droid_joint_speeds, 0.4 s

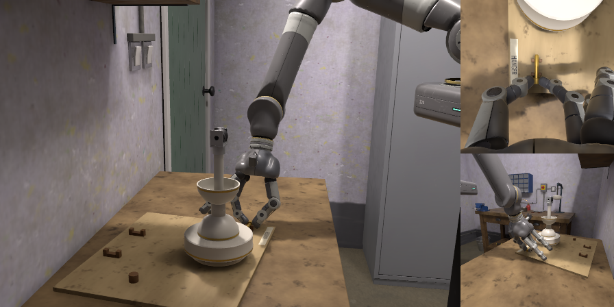R joints 52 62 28 109 -14 15 -2, 549 -140 36, 23 30 -93, 86 -50 5, 8, tips 0 -18 175, 30 115 165, 0 13 177, -30 115 165. Torso joints 916. Camera 856 937 482, -22 -94 -24, -97 23 1

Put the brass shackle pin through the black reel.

[0.01, -0.06, 0.02, 0.03, 0.01, 0.03, 0.00, 1.00, 0.000, 0.000, 0.000, 0.000, -0.014, 0.010, 0.000, -0.004, 0.000, 0.000, -0.016, 0.009, 0.000]
